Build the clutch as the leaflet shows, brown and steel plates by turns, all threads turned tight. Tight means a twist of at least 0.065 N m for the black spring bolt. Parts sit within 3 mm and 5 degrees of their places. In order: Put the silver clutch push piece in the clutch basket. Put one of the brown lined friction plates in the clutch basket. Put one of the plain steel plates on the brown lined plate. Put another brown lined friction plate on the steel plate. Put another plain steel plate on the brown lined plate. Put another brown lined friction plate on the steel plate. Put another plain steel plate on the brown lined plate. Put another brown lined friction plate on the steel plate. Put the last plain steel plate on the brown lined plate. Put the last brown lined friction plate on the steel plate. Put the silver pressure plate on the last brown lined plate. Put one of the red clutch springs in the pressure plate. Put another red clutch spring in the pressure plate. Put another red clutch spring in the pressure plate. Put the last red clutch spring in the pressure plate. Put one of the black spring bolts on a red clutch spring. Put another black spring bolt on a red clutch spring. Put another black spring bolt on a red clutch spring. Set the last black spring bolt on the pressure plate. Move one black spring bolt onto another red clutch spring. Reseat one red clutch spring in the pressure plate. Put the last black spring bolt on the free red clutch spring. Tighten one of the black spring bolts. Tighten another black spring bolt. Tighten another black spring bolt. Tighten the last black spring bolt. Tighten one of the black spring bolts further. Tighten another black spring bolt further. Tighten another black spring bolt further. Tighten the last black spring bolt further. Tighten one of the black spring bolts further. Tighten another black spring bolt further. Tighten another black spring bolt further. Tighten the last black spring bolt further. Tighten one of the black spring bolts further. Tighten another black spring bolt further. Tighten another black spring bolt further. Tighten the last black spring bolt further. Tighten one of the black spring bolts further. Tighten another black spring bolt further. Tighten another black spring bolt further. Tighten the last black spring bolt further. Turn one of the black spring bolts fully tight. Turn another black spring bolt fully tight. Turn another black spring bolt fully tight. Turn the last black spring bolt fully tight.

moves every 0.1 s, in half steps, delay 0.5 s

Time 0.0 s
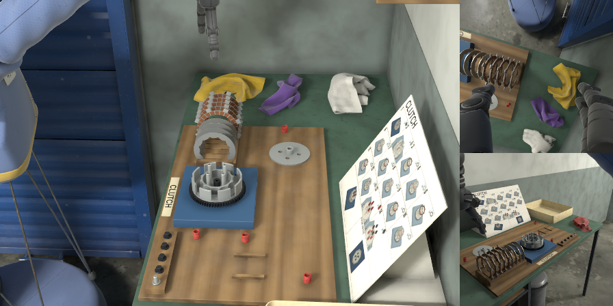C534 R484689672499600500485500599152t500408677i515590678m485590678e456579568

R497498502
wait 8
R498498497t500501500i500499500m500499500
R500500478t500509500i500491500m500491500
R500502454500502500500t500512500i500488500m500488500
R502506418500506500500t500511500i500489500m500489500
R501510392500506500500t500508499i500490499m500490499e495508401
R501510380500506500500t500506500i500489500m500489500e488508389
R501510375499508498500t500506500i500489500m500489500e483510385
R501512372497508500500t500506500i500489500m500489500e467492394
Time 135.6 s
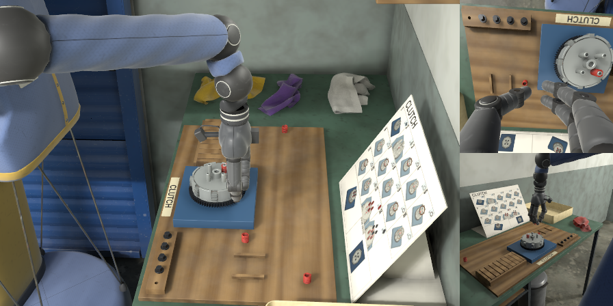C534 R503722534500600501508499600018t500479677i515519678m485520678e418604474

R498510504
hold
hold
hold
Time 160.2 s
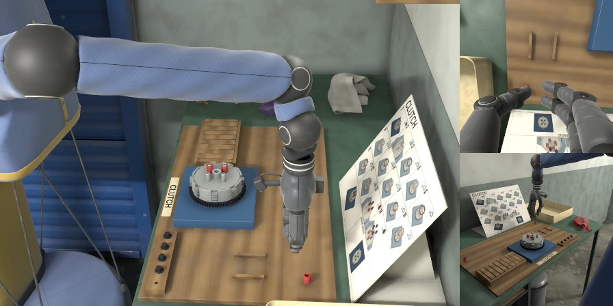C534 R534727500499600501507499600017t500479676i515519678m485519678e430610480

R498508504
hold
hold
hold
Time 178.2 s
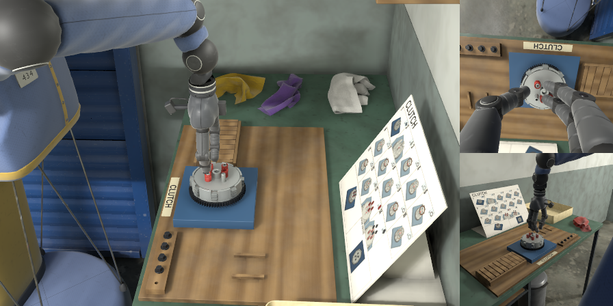C534 R484716563500600500508500600051t500463683i515536684m485535684e422597480

hold
R492496496500480500500t500508500i500492500m500492500
R486496488500458500500t500512500i500488500m500488500
R480496478500434500500t500512500m500489500e473494482
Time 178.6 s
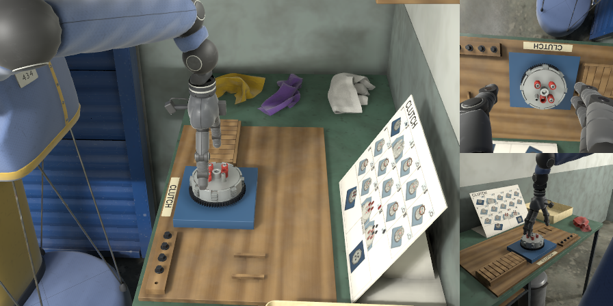C534 R484716563500600500508500600152t500410677i515589679m485588679e422597480

R475498471499416498500t500509499i500491499m500490499e468494478
R470502465499406498500t500507499i500490499m500489499e463496475
R467508460497406500500t500506500i500490500m500489500e461502469
R462516453497406500500t500506500i500489500m500488500e456508462
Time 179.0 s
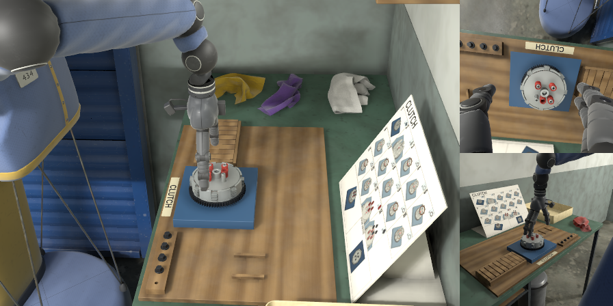C534 R483716562500600501493499600145t500415677i515583679m485582679e420597479

R455526446498408501500t500507500i500488500m500487500e452518456
R450536439498410501500t500508500i500489500m500488500e447526449
R448544436500416500500t500508500i500489500m500488500e443532447
R452546438500424500500t500508500i500488500m500488499
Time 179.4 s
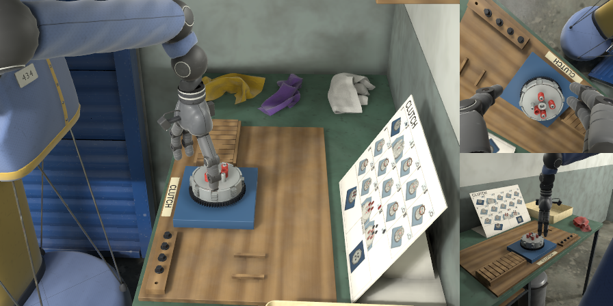C534 R477717554500600500435500576121t500426677i515570678m485569678e412596474

R460546450497440500500t500509500i500488499m500488495
R469546463497456500500t500509500i500488493m500488489
R482548481498476501500t500510500i500488487m500487484
R493548493498488501500t500509500i500488484m500489487
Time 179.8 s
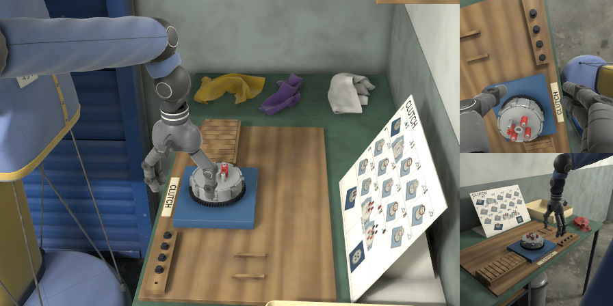C534 R466726540500600501401500516096t500435677i515556678m485553678e401600464

R497540500t500511493i500489488m500489492
R498530501t500512489i500490494m500490498e505532487
R497514502t500512485i500490498m500488500e501538484
R497504502t500512488i500487500m500489500e497532485
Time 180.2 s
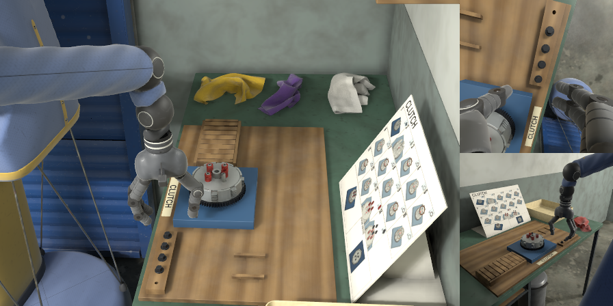C534 R461735533500600501401500488072t500445677i515541672m485538668e396607458

R500498503t500509492i500493500m500495500
Rt500507497i500495500m500496500
Rt500506499i500497500
Rt500505500
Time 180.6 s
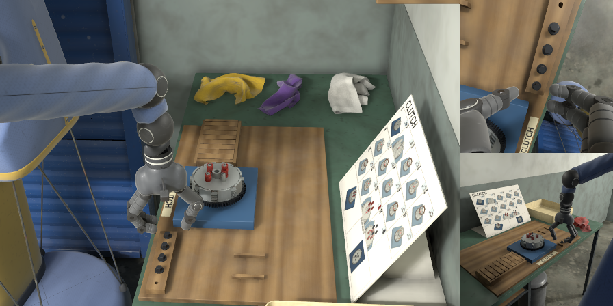C534 R461742533500600500401500486040t500462664i515526660m485523661e398613456

Rt500508500
hold
Rt500506500
Rt500500499i500499499m500499499
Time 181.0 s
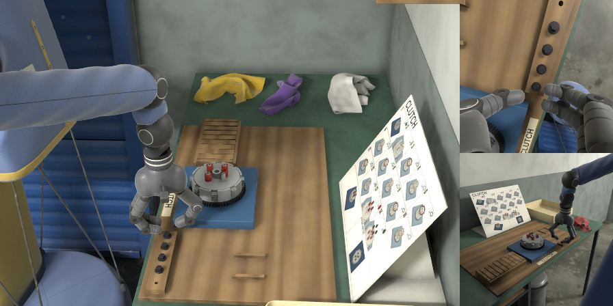C534 R461742533500600500401500487025t500471659i515519660m485518661e398615456

Rt500501499i500497499m500498499
Ri500499499m500499499
Rt500503499i500498499m500498499
Rt500502500i500501500m500501500
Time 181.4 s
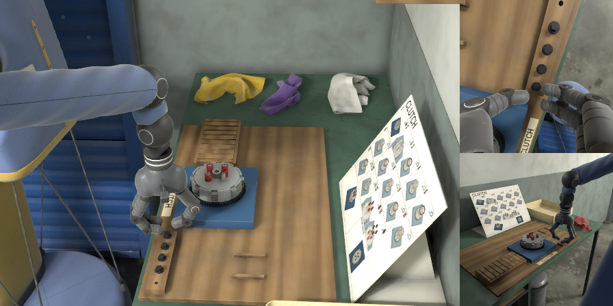C534 R461742533500600500401500487018t500478659i515518660m485518661e398615456

Rt500502501
hold
Rt500500501
hold
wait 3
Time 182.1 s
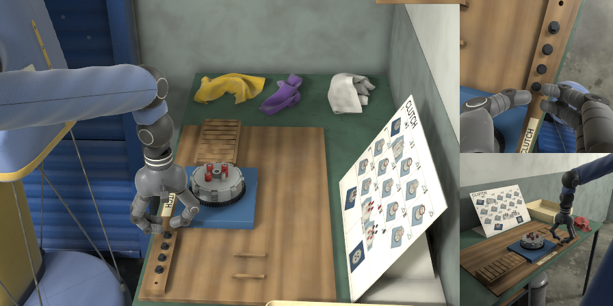C534 R461742533500600500401500487014t500480659i515517660m485517660e398615456

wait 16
R500506503
R497516502
R497518502
R500514503t500504500i500497501m500496501
R500506503t500505500i500496501
Rt500505500i500495500m500495500
Rt500504500i500495500m500494500
Rt500504500i500495500m500495500
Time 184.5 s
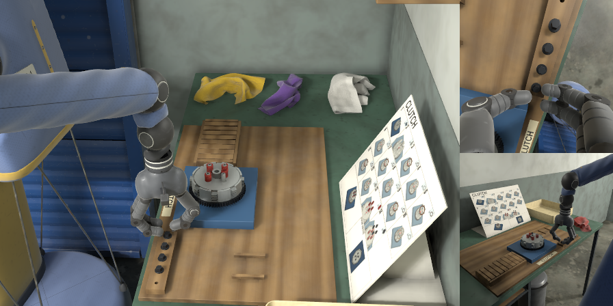C534 R460745533500600500401500487014t500480659i515517660m485517660e399616455

Rt500499500i500500499m500495500
Rt500500498i500498498m500500499
Rt500503497i500496497m500499498
Rt500506497i500495498m500498498
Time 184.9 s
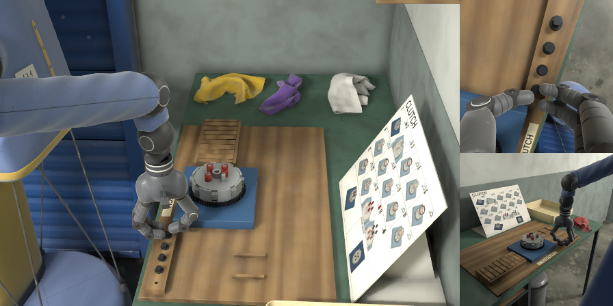C534 R461746533500600500401500487005t500485659i515513660m485512660e400617455

Rt500506497m500497498
Rt500506497i500494498
Rt500506497i500493497m500498499
R498496501
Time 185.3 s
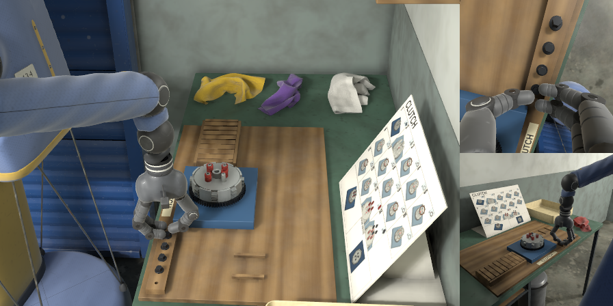C534 R461746533500600500401500487003t500485658i515513660m485509659e400617455

R498488501
R500476503500502500500
R500464503500508500500
R501454504500518500500
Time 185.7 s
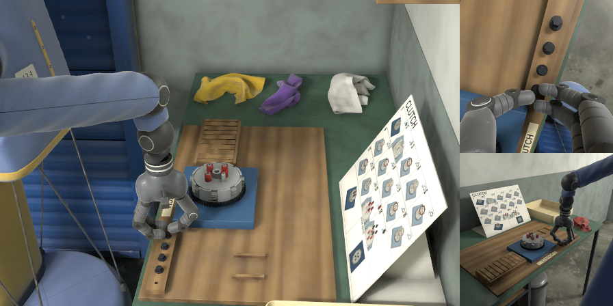C534 R461746533500600500401500487001t500486659i515513661m485506658e400617455

R505438507500540500500e480472499
R510426510500562500500e485466506
R519432523500580500500e504468517
R526450533500590500500e520474522
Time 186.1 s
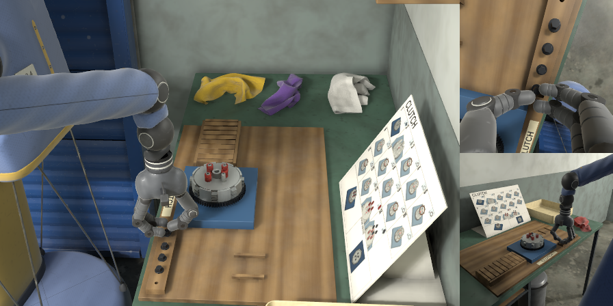C534 R461742533500600500401500489001t500486659i515514661m485506658e398615455

R532462539500594500500
R531466542500594500500i500491496m500499500
R531470542500594500500e537490525
R534470542502594499500e534486528
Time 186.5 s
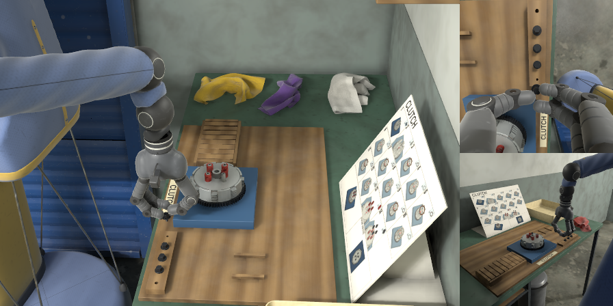C534 R463729535500600500404500529001t500486659i515514661m485506658e396609457

R536472541502596499500e534490528
R539474541502598499500e538498527
R541480542500600500500e544502528
R546484541500600500500e546504531
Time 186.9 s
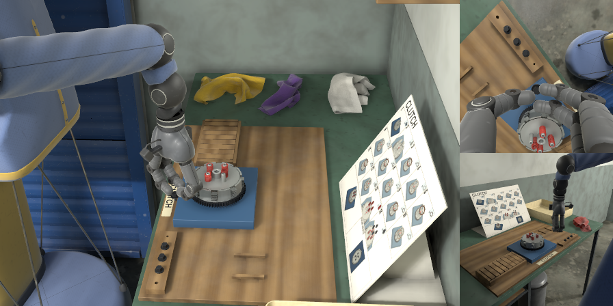C534 R470722543500600500444500583000t500486659i515514661m485505657e404605463

R547490540500600500500e545496537
R550494541502598499500e538476544
R550498536502590499500e536484541
R545500530500576497500e534504528
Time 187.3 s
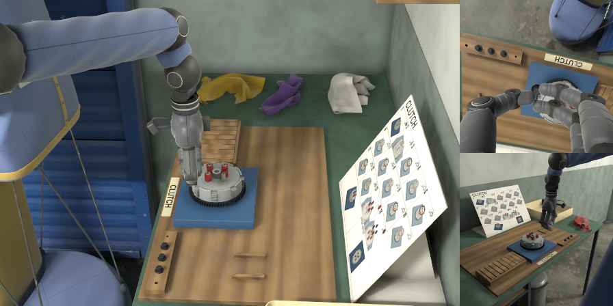C534 R479717552500600499519501598000t500486659i515513661m485505657e413602470

R533504523502560499500e530518515
R520510515502538499500
R509518509500520500500
R502518503499508498500
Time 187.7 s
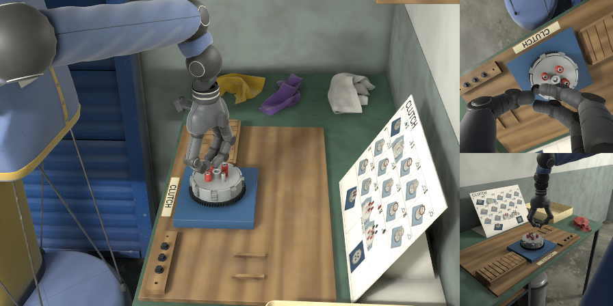C534 R489717558499600500571501570000t500486659i515513661m485505657e422599480

R500514503
R497508502
R497504502
hold
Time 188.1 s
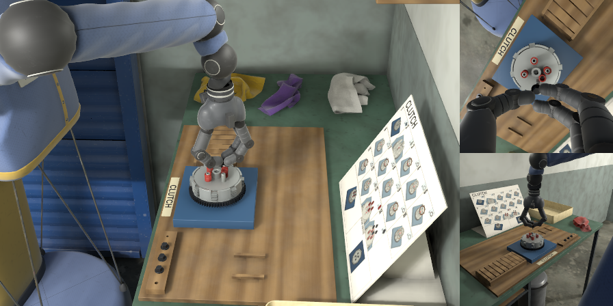C534 R494719562499600500589501545000t500486659i515513661m485505657e427602482

hold
hold
hold
hold
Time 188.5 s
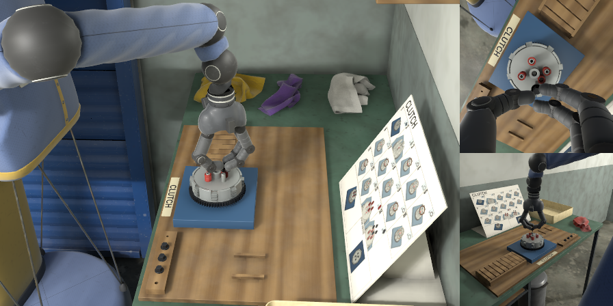C534 R494722562500600500590500545000t500486659i515513661m485505657e428603482

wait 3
R500498503
R500500503
R500504503
R498506501
R498506501
R498506501
hold
hold
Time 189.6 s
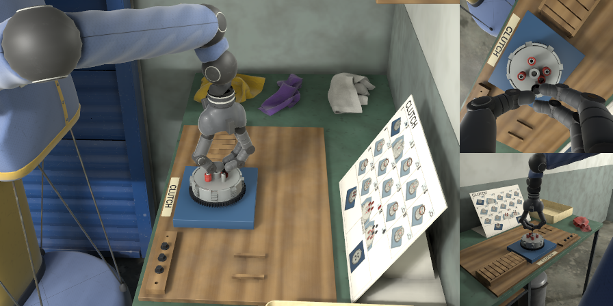C534 R494723562500600500589500545000t500486659i515513661m485505657e428604482

hold
Rt500504498i500494497
Rt500501499i500498499
Rt500499500i500501500m500501500
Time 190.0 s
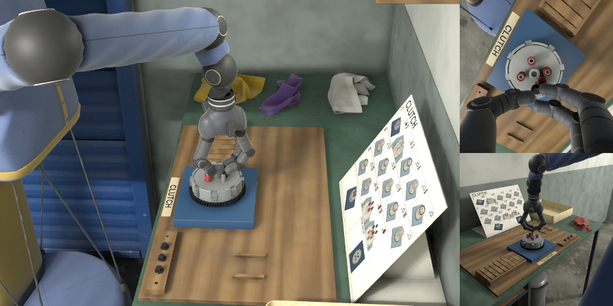C534 R494724561500600500589500545000t500486659i515513661m485505657e429605482

Rt500497500i500503500m500503500
Rt500496500i500504500m500504500
Rt500496500i500504500m500507501
Ri500502500m500508502
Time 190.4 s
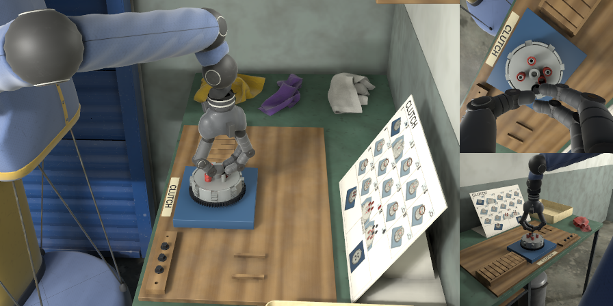C534 R494724561500600500589500545000t500486659i515513661m485505657e429605482

Ri500500499m500507502
hold
Rm500503501
hold
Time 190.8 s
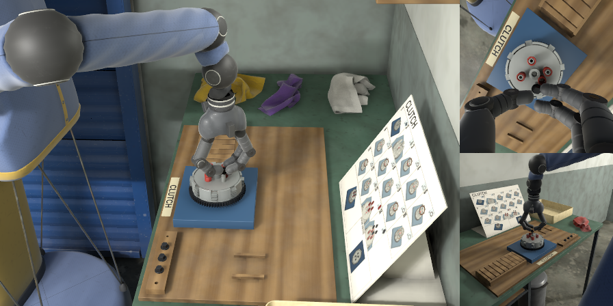C534 R494724561500600500589500545008t500483659i515517661m485509658e429605482

hold
R500496503
Rt500501500
R500490503
R497476502
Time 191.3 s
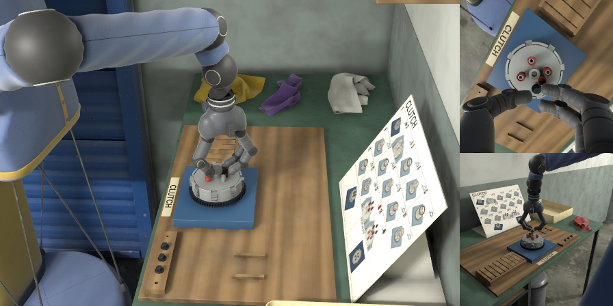C534 R494724561500600500589500545013t500481659i515517660m485516660e429605482

R494462499500490500500t500499500i500501500m500502501
R484462491500462500500t500498500e473474492
R471472483500434500500m500501500e466476487
R464484476498412501500e462478480
R460492474498404501500e463488475
R462496473498402501500e462492473
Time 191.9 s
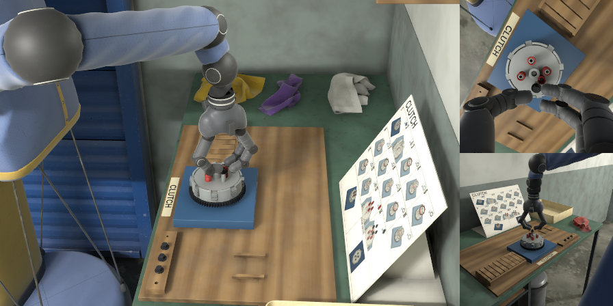C534 R494721561500600500589500545012t500482659i515517660m485516660e427603482

R461498471500400500500e459492473
R461500469500402500500e458494471
R459504465498404501500e459498470
R459508463498404501500e458504468
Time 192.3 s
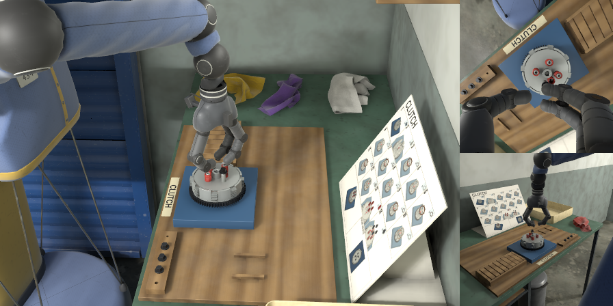C534 R488717557500600500557500582015t500480659i515518660m485518660e419597478

R459514458498404501500e454506466
R459518455498406501500e455512463
R457524449497406500500e453518460
R458528447499408498500e449524458
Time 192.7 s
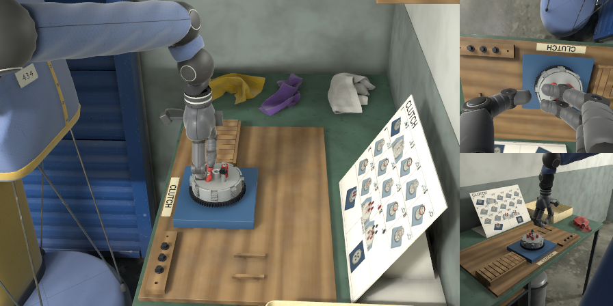C534 R480717551500600500490500599015t500480659i515518660m485517660e410596473

R458532444498410501500e449526458
R461532444498412501500e451528461
R465534449498420501500
R469538458498434501500e466556455
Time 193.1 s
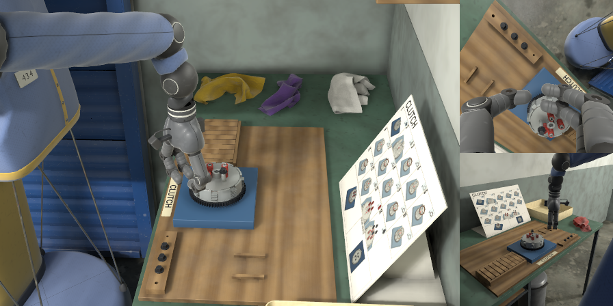C534 R472720541500600500429500571015t500480659i515518660m485517660e401597466

R479544473497456500500e485564461
R488550486499478498500
R496544498500492500500
R498536501
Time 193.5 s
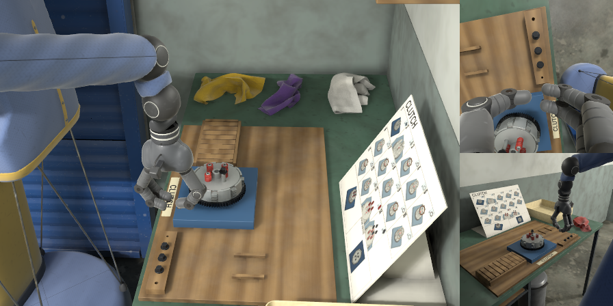C534 R464728529500600501401500514015t500480659i515518660m485517660e390603458

R500522503
R500508503
R500500503499500498500
hold
